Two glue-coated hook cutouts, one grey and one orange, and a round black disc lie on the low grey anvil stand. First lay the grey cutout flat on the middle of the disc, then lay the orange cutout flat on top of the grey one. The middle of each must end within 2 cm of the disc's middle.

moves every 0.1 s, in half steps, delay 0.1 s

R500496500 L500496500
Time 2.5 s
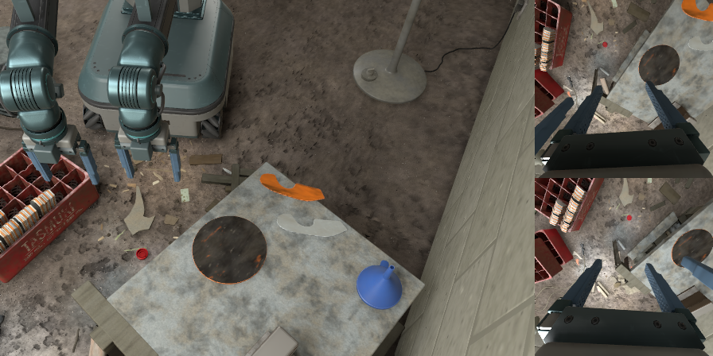C556 R419705381500600500600500495080e414642407 L459705385500600499600500495080e459642410

L504496502499498501500
L511496501497494500500
R500496503 L524496500494488500500
L540494500490480501500
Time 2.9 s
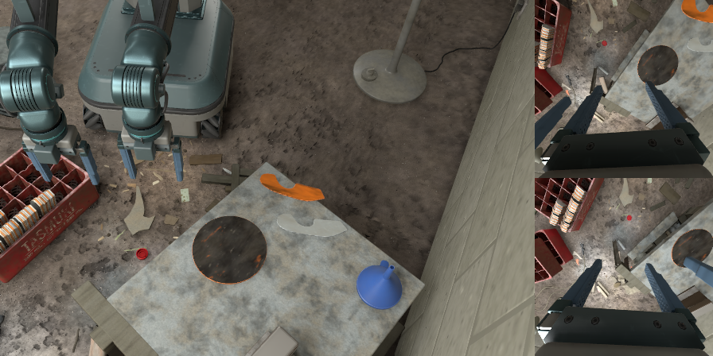C556 R419705381500600500600500495080e414642407 L460705385500600498600500498080e460642411

L557494501486474499500
L567492500485470498500
L571492499483466496500
L574490499483466496500
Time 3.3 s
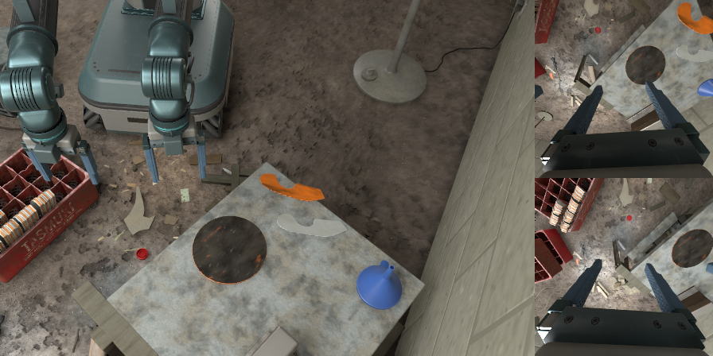C556 R419705381500600500600500495080e414642407 L473704384502599488598500518080e469642416

L574488502482466495500
L573488504483466493500
L572486506483466493500
L572486506485466492500
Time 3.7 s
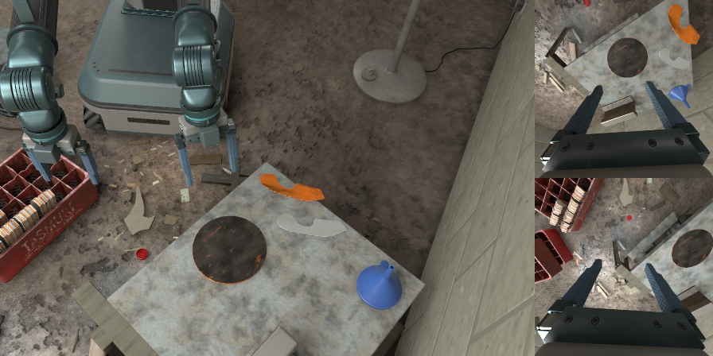C556 R419705381500600500600500495080e414642407 L489703385511597477590500543080e479642424

L572484506485466489500
L572482506485466489500
L570482507487468488500
L570482507487468488500
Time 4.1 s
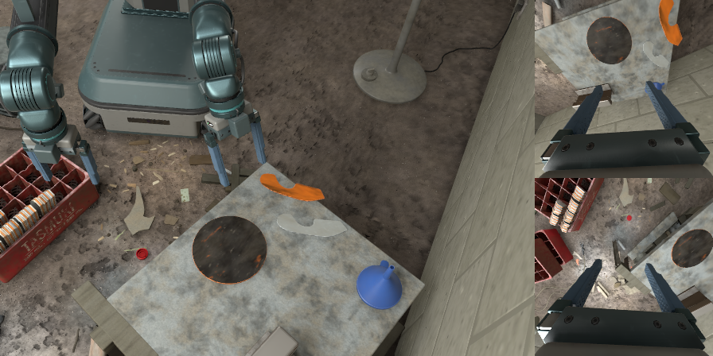C556 R419705381500600500600500495080e414642407 L505700386524593471577500564080e485642429

L572480506488466487500
L570478507488466487500
L570476507490466485500
L572476509490466485500
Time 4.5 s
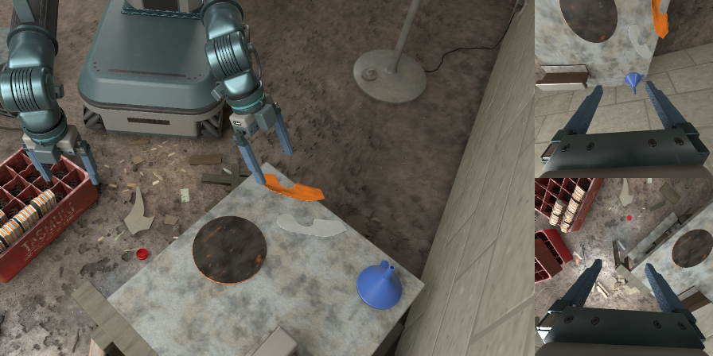C556 R419705381500600500600500495080e414642407 L520697388540587471558500581080e490642431

L570476507492466485500
L570474507494466484500
L569472506494466484500
L570470507494466484500
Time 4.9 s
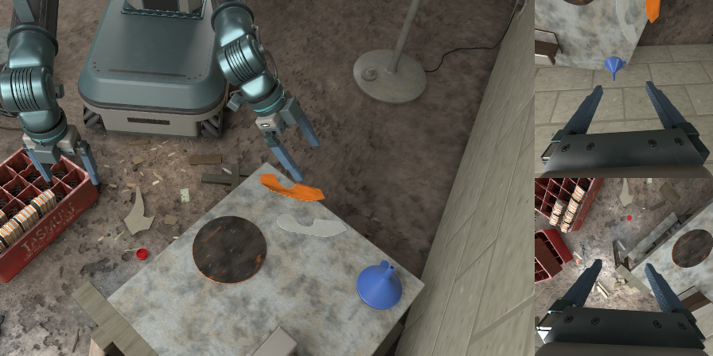C556 R419705381500600500600500495080e414642407 L536692389556580479535500593080e495642428

L565472507495470483500
L556474506498472486500
L542478505498478489500
L527484503499486493500
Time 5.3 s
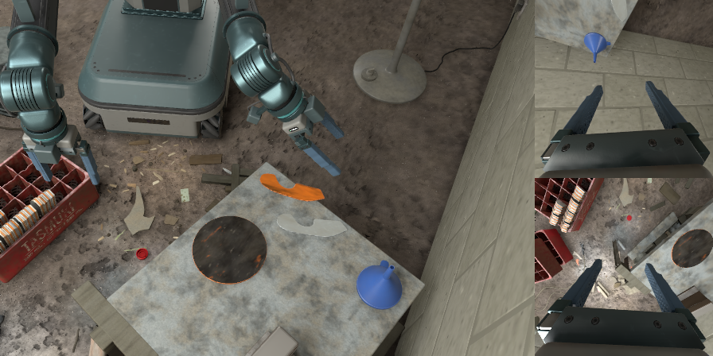C556 R419705381500600500600500495080e414642407 L549688391568573491514500599080e501642422

L514488504499492496500
hold
hold
hold
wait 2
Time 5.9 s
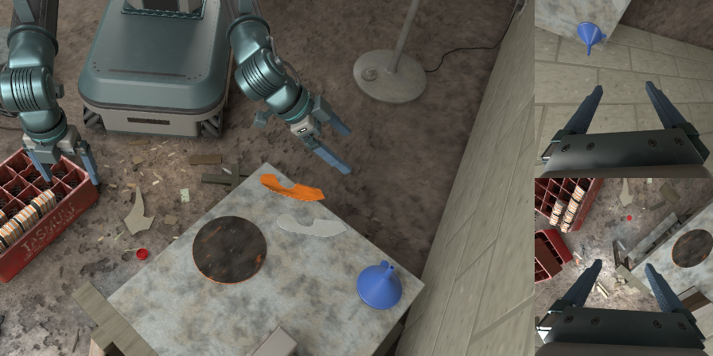C556 R419705381500600500600500495080e414642407 L552687391570571494509500600080e502642420

R499498501 L500498500
R499504501 L500504500
R500512500e500516500 L499512501e501516499
R500522500e500526500 L500522503e500526500
R499530501e500534500 L499530501e500534500
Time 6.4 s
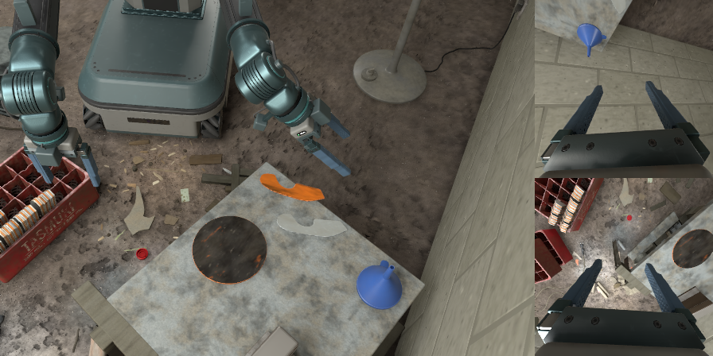C556 R419707381500600500600500495080e414644407 L552689391570571494509500600080e502644419

R499538501e500540500 L500538500e501540499
R499546501e500544500 L499544501e503544497
R500552500e500544500 L500552503e507544499
R501554501e500544500 L500552503e507544499
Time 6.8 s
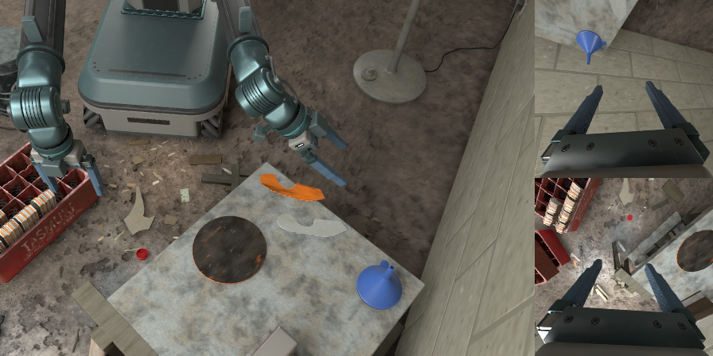C556 R419717381500600500600500495080e414652407 L552699391570571494509500600080e502652419

R501552501e500544500 L500546500e503544497
R499552501e500544500 L500546500e500544497
R499552501e500544500 L499544501e501544499
R499554501e500544500 L499548501e501544499
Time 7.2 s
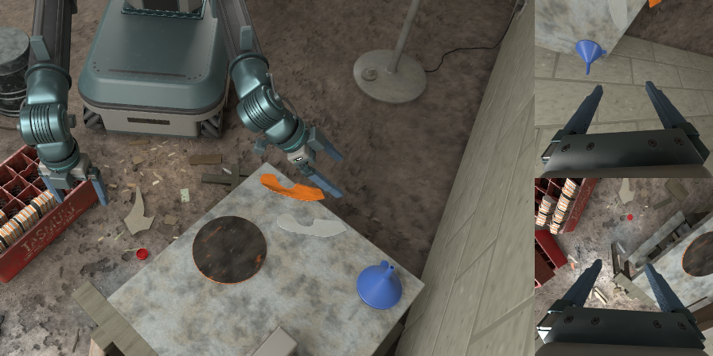C556 R419727381500600500600500495080e414662407 L552709391569572494509500600080e503662419

R500554500e500544500 L499548501e501544499
R500554500e500544500 L500546500e501544499
R499554501e500544500 L500546500e501544499
R499554501e500544500 L499548501e501544499
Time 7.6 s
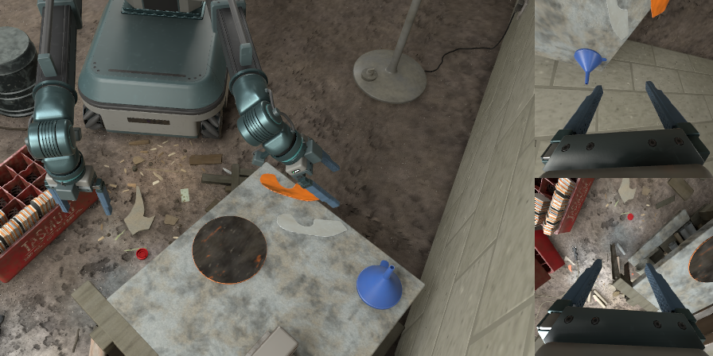C556 R419736381500600500600500495080e414672407 L552719391569572494509500600080e503672419

R499554501e500544500 L499548501e501544499
R500554500e500544500 L499546501e501544499
R500554500e500544500 L500546500e501544499
R501552501e500544500 L500544500e500544500
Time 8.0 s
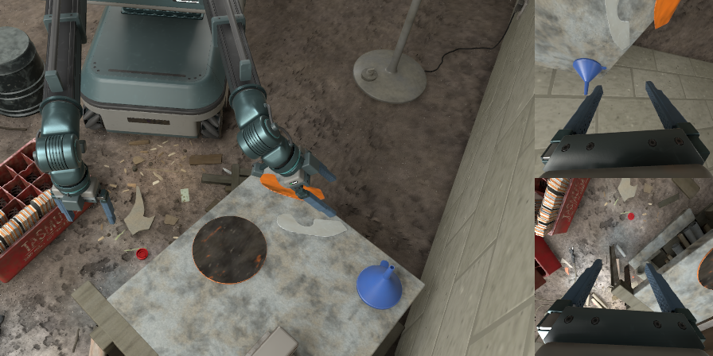C556 R419747381500600500600500495080e414682407 L552729391569572494509500600080e503682419

R500554503e500544500 L499546501e501544499
R499552501e500544500 L499546501e500544500
R500552500e499544499 L500546503e501544499
R500552500e500544500 L501546501e501544499
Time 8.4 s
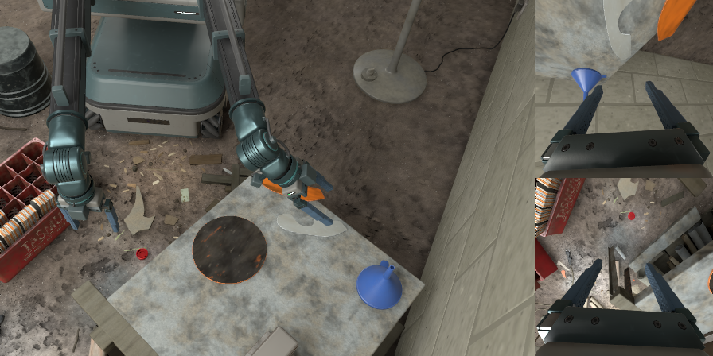C556 R419756381500600500600500495080e414692407 L552739391569572494509500600080e503692419

R500552500e500544500 L500546500e501544499
R499552501e500544500 L500546500e501544499
R499554501e500544500 L499548501e501544499
R500550500e500544500 L499544501e500544500
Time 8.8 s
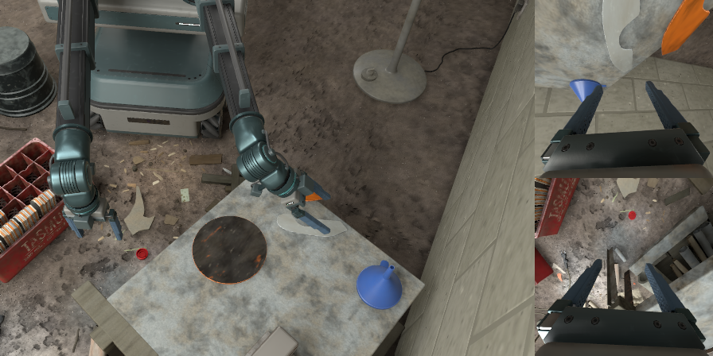C556 R419767382500600500600500495080e414702407 L552749391569572494509500600080e503702419

R500544500e500544500 L500536500e497544500
R500534500e500538500 L500528500e494538500
R500520500e500524500 L499518501e497524500
R500506500e500510500 L499506501e500510500
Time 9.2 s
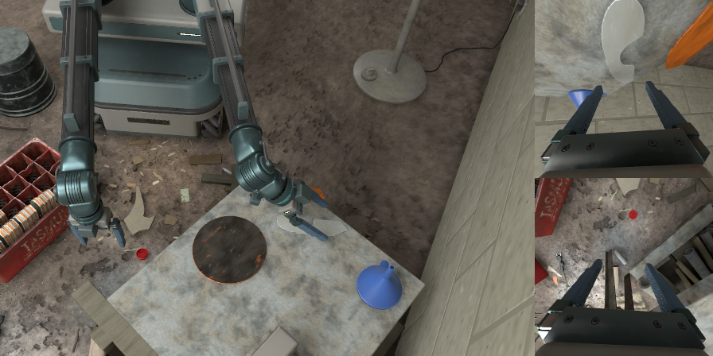C556 R419776381500600500600500495080e414712407 L552757391570571494509500600080e502712419

hold
hold
L503498500501500501500
L504504502502502506500
L506512500501502510500
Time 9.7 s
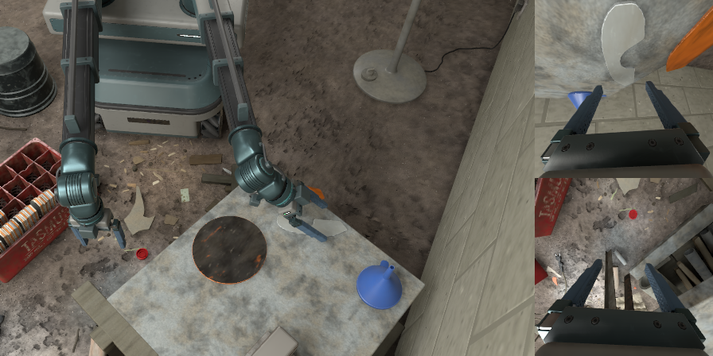C556 R419776381500600500600500495080e414713407 L552758391570571494509500600080e503713419

L506518498500500516500
L503520497502500517500
L503518500502500517500
L501512501501500513500
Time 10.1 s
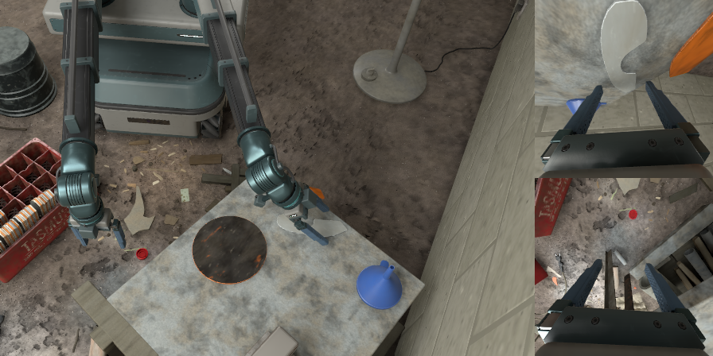C556 R419776381500600500600500495080e414713407 L553762391562578494510500600080e508713418

L500506500501500507500
L499504501501500504500
L499504501501500504460
L499504501501500501460
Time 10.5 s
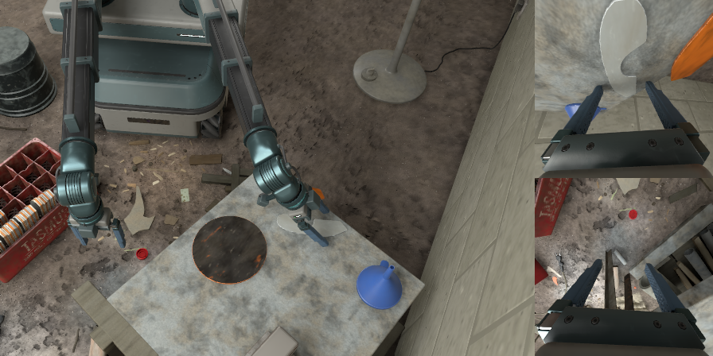C556 R419776381500600500600500495080e414713407 L554764391558581494510500600080e511713418

L499504501501500501460
hold
L501504501501500504460
L501504501503500503460
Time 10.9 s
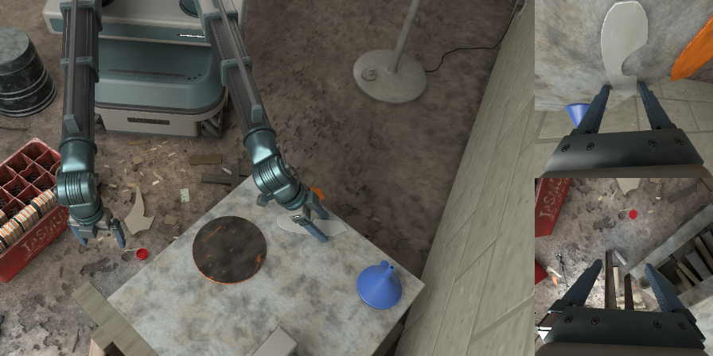C556 R419776381500600500600500495080e414713407 L553764390558581494510500600048e510713418

L501504501501500501490
L503504503501500501490
L503504503501500501490
hold
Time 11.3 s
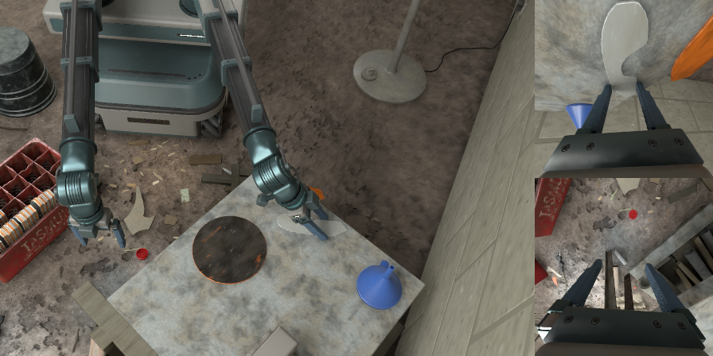C556 R419776381500600500600500495080e414713407 L553764390558581494510500600046e510713418

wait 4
R500494500 L503498503
R500482500e499482501 L503486503e506482500
R500464503e500468503 L503468503e504468499
R500452503e500458503 L500454500e503458497
R500456500e500462500 L499456501500500500500e501462499
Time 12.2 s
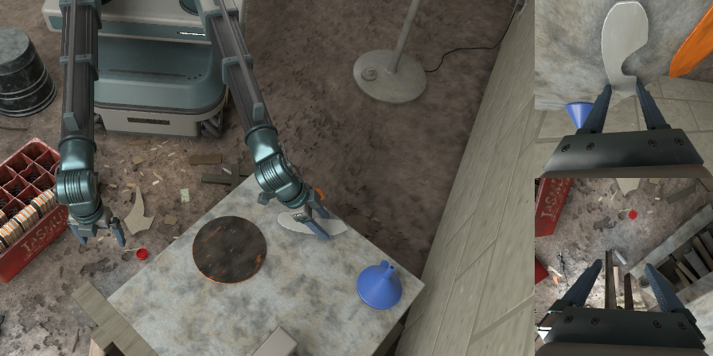C556 R419773381500600500600500495080e414710407 L554762391557582495510500600046e511710418

R500472500e500476500 L499472501e500476500
hold
L500496500
hold
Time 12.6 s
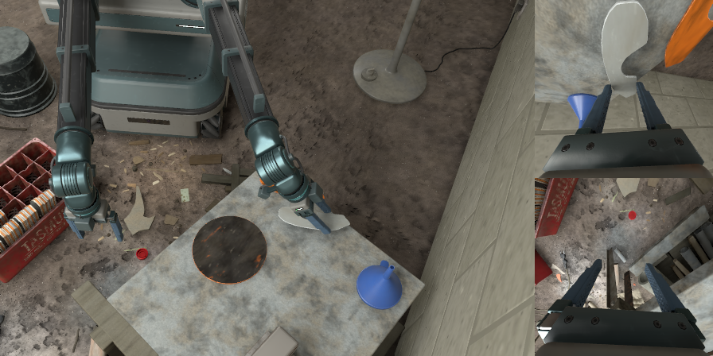C556 R419767382500600500600500495080e414704407 L554756391557582495510500600046e511704418

hold
L489496496500502500500
L476496491499506501500
L454494484497512500500
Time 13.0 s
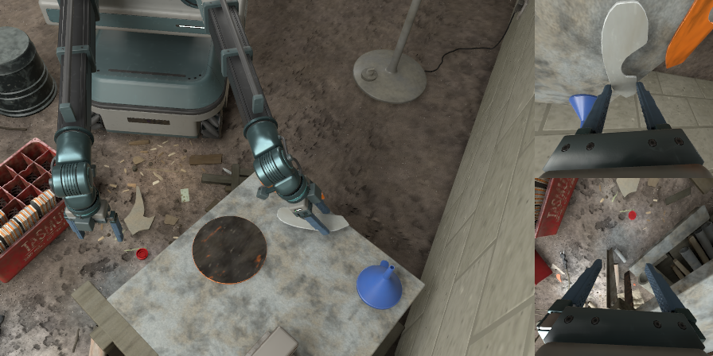C556 R419767381500600500600500495080e414704407 L552756390557582494511500599046e510704418

L435494478500516500500
L418496471500520500500
L410496468500522500500
L404496467499524501500
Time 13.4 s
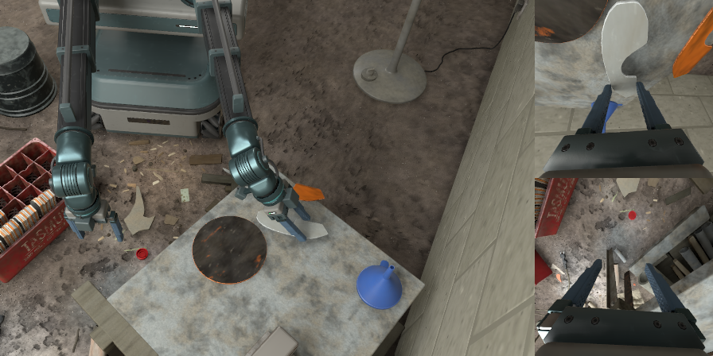C556 R419767381500600500600500495080e414704407 L538756384556582486524500597046e500704418

L403496466499524501500
L404496467500524500500
L407496467500524500500
L415496471500522500500
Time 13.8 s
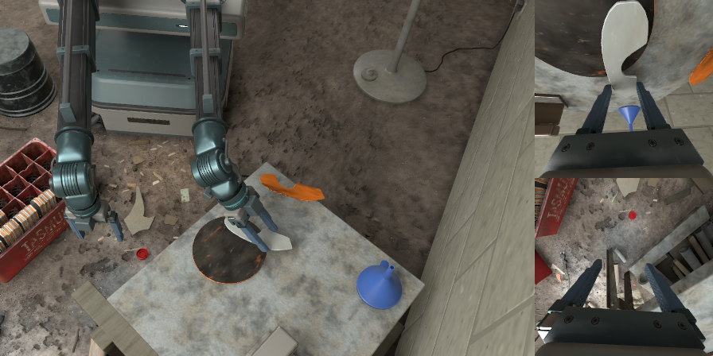C556 R419767381500600500600500495080e414704407 L517756377552582477541500591046e483704417

L426496474500518500500
L447496483499512501500
L468496491499508501500
L486496496
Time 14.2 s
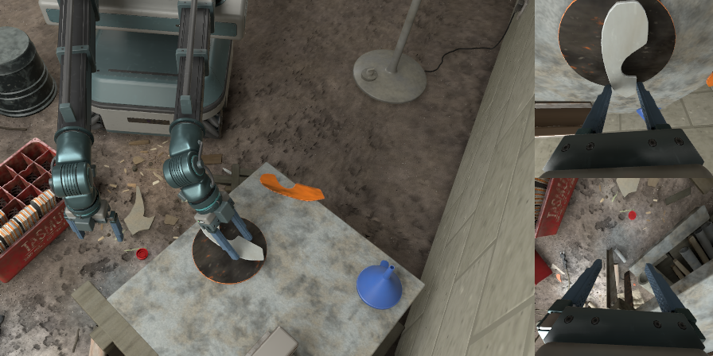C556 R419767382500600500600500495080e414704407 L503756372549582470551500586046e472704415

L496496498500502500500
hold
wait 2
R500496500
R500506500e500510500 L500506500e499510499
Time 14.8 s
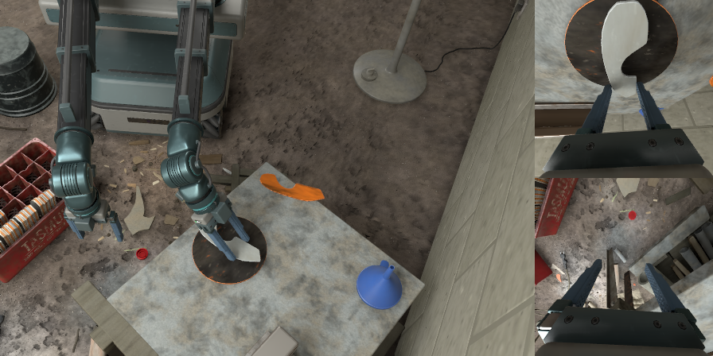C556 R419767382500600500600500495080e414704407 L502756371548582470553500585046e471704415

R500520500e500524500 L499520501e499524499
R499530501e500532500 L499528501e499532499
R499524501e500528500 L500524500e499528499
R500512500e500516500 L500512500e500516497
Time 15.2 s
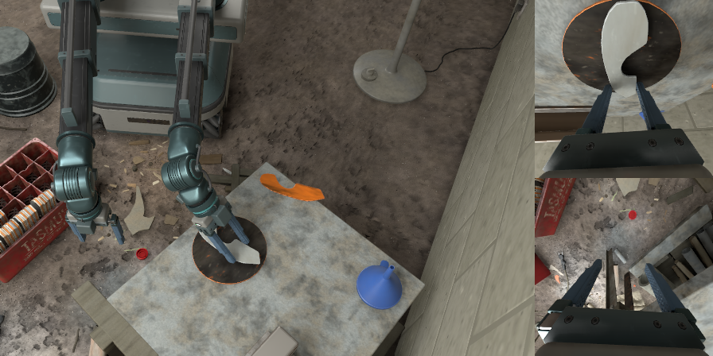C556 R419772381500600500600500495080e414709407 L502760371549582470553500585046e470709415

hold
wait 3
L501494501500500500534
hold
L500490503499500496500
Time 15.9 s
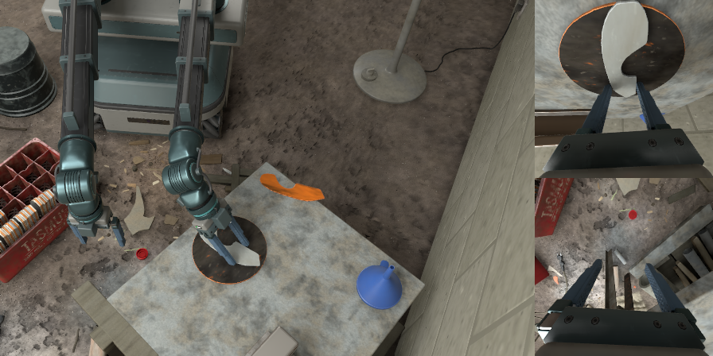C556 R419774381500600500600500495080e414711407 L502762371549582470553500585046e471711415

L500486503496500493500
L500480503494500490500
L505474506492498488500
L517476519492496488500
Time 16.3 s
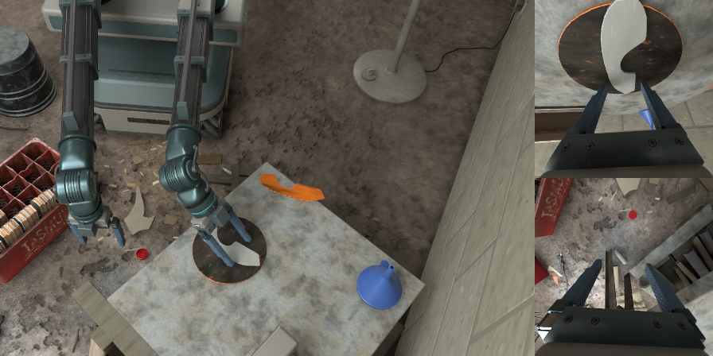C556 R419774381500600500600500495080e414711407 L502760372552579468553500585070e469711417

L531480534495494491500
L548486551498492494500
L561492563499490499500
L566496572500488500500
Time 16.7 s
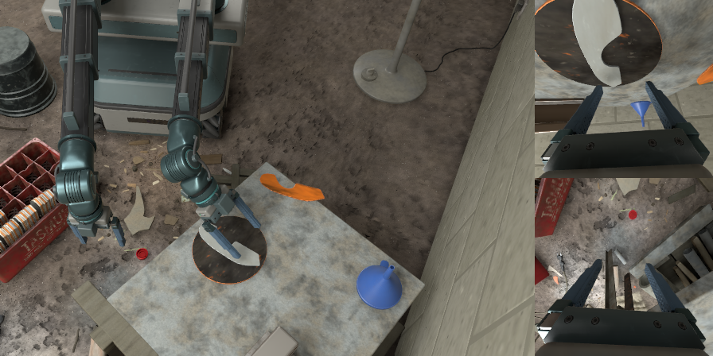C556 R419774381500600500600500495080e414711407 L508757378559574467549500587080e470711424

L568496574500486500500
L569496575500486500500
L571496574500488500500
L568494574500488500500
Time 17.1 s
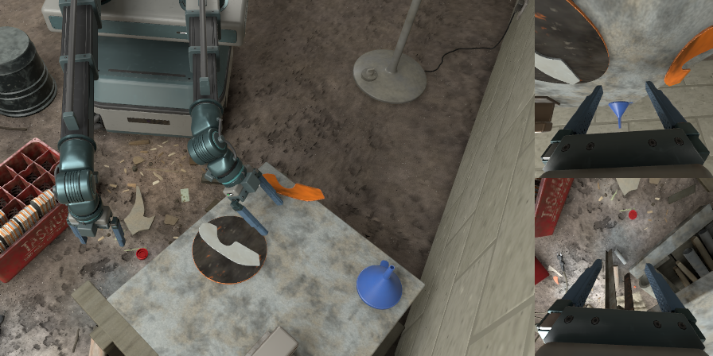C556 R419774381500600500600500495080e414711407 L523757395562574473540500592080e481711437

L566494572500486500500
L561496566500488500500
L553496557500490500500
L539496541500492500500
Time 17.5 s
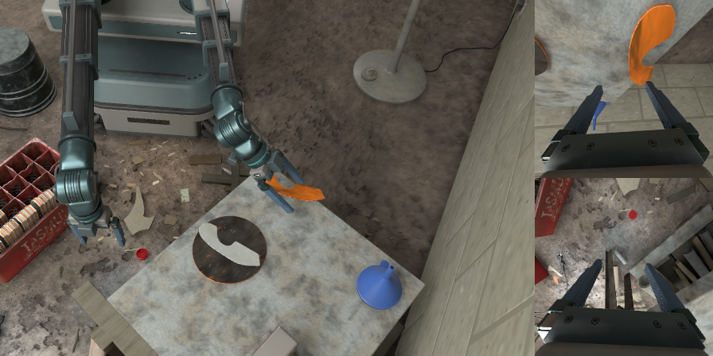C556 R419774381500600500600500495080e414711407 L537757410564574478532500595080e492711448

L521494524
L509494510501498499500
L503496503
L500496500
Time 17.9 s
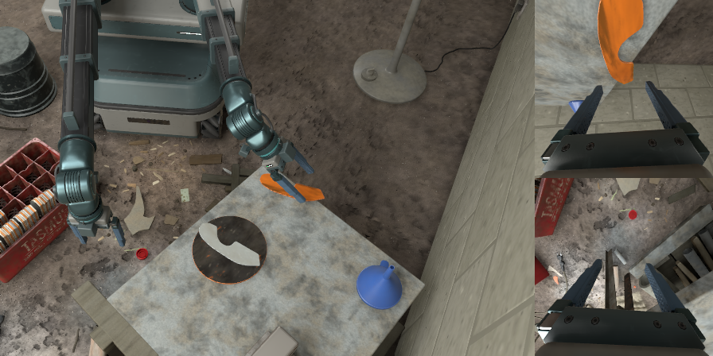C556 R419774381500600500600500495080e414711407 L543757416565574481528500596080e496711453

hold
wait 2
L497500500500500503500
L495504497500500506500
L495510497502500511500
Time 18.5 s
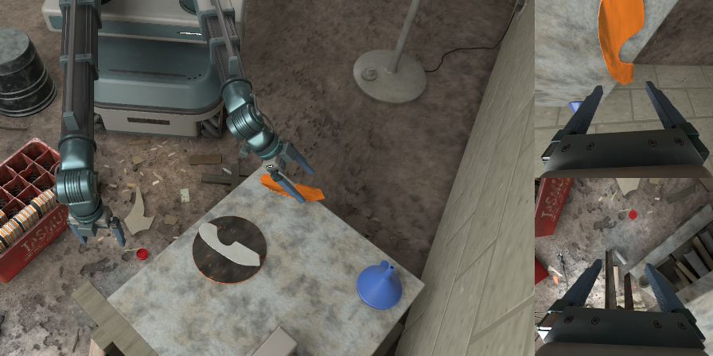C556 R419774381500600500600500495080e414711407 L543758416564575481528500596080e496711452

L493516498505500514500
L493518498505500517500
L496518498505500517500
L500512500503500513500
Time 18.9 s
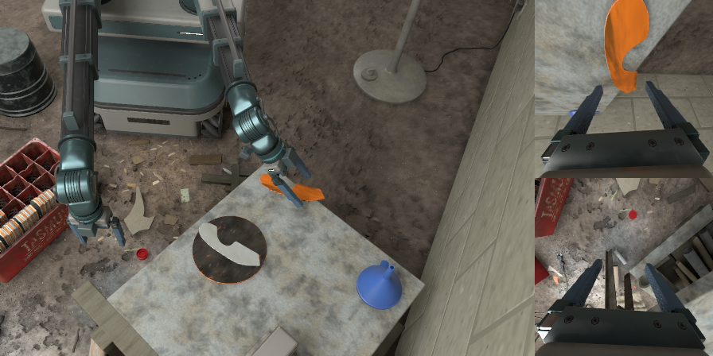C556 R419774381500600500600500495080e414711407 L541762415556581483528500596080e499711450

L501506501502500509500
hold
hold
hold
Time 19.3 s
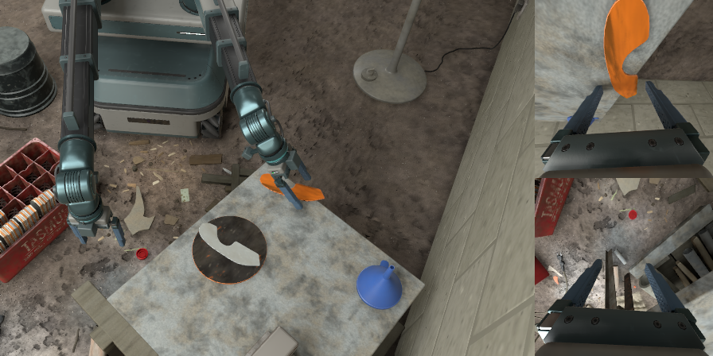C556 R419774381500600500600500495080e414711407 L541764415551584485528500596080e502711449

L500496500500500500460
L500496500500500500460
L499496501500500500460
L499494501500500500460
L500494500500500500460
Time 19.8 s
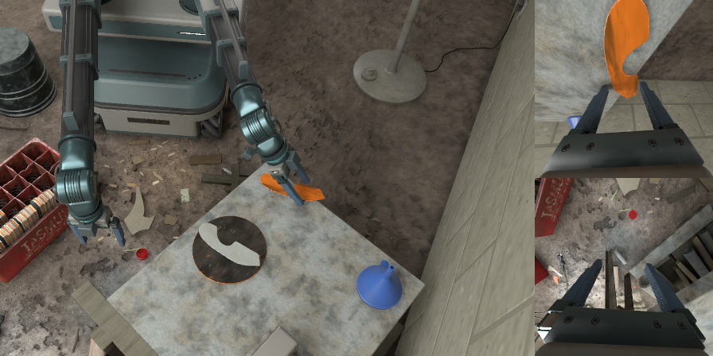C556 R419774381500600500600500495080e414711407 L541764415551584485528500596051e502711449

L500494500500500500460
L500496500500500500490
L499496501500500500490
L500496500500500500490
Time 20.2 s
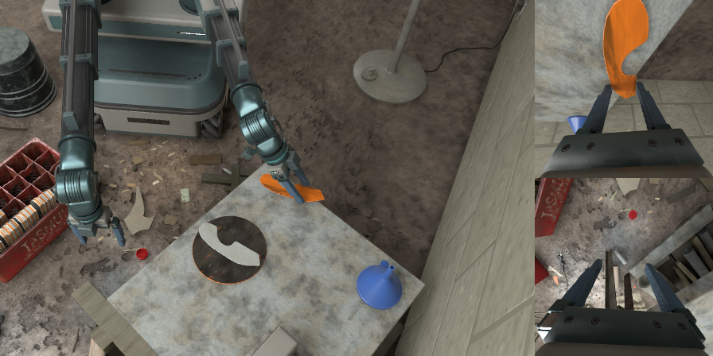C556 R419774381500600500600500495080e414711407 L541764415551584485528500596046e502711449

hold
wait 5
R499494501 L499494501
R499484501e500488500 L499484501e500488503
R500470500e500474500 L499470501e501474501
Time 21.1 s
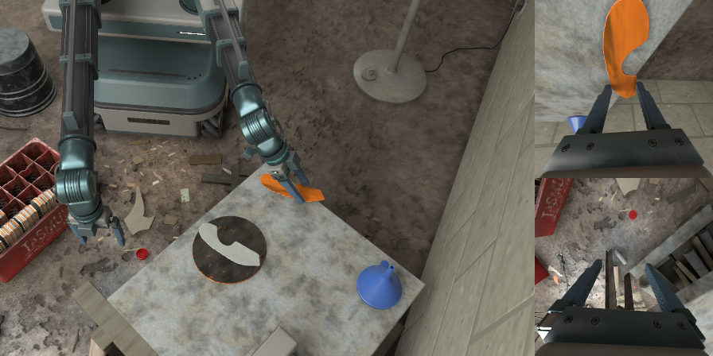C556 R419773381500600500600500495080e414711407 L541764415551584485528500596046e502711449

R500458500e500462500 L500458500e501462501
R500456500e500460500 L500456500e501460501
R499464501e500470500 L501464501e501470501
hold
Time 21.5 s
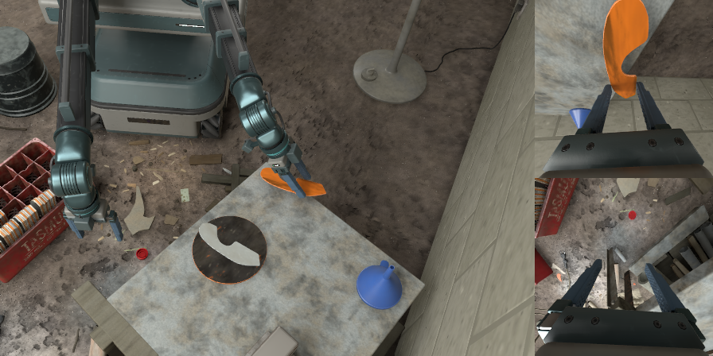C556 R419766381500600500600500495080e414703407 L541756415551584485528500596046e502703449

L499494501
hold
R501496501
L500496500
R500496500 L499496499
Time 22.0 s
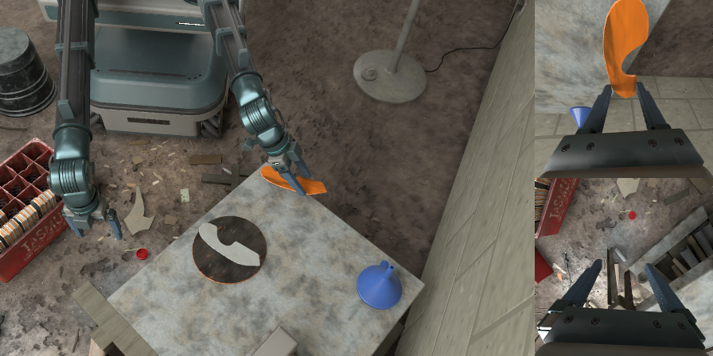C556 R419765382500600500600500495080e414702407 L541755415552584485528500596046e502702449

L492496491500502500500
L480496480500504500500
L464496462500506500500
L448496444500510500500
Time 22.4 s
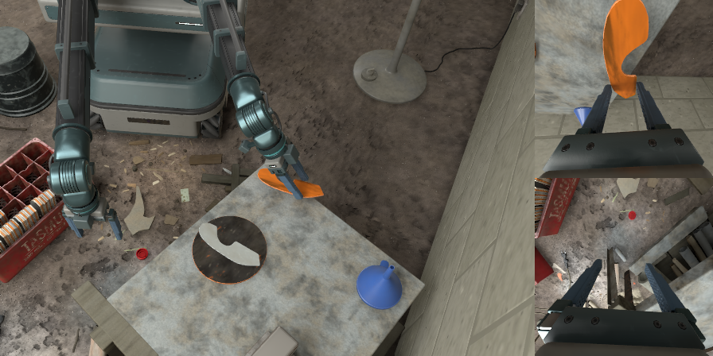C556 R419765381500600500600500495080e414702407 L538755412551584484530500595046e501702447

L436496431500512500500
L428496422499512501500
L427496420499514501500
L427496420499514501500
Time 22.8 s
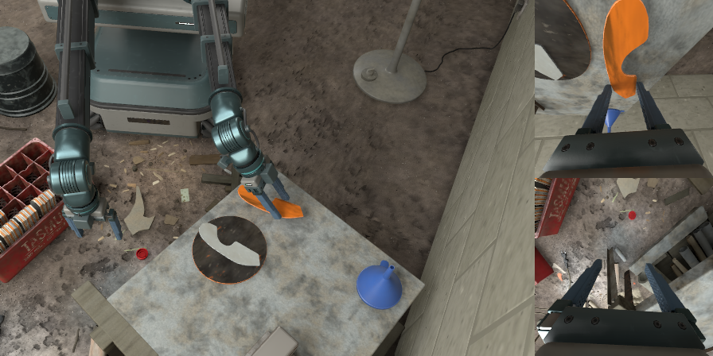C556 R419765381500600500600500495080e414702407 L524755396550584480538500592046e491702436

L427496420500514500500
L430496423500512500500
L435496429500512500500
L444496440499510501500
